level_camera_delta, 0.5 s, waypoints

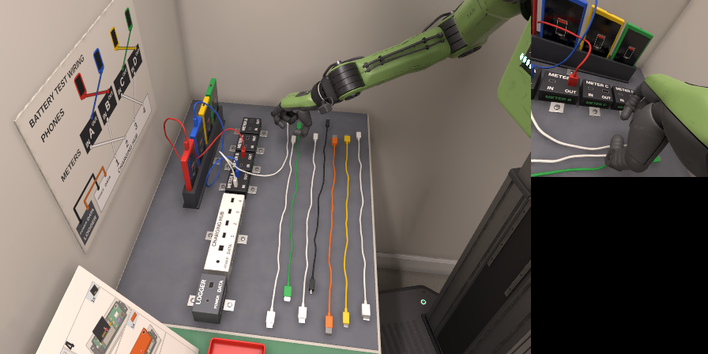R 61 754 875, -14 99 -5, -83 -9 56, 14, tips 17 26 106, 17 67 108, 6 43 75, -10 40 66. Base. Camera 824, 0 73 69, 100 0 0

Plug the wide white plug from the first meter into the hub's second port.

R500524500500500500499t499500500i500500500m500500500r500500500 B500500500
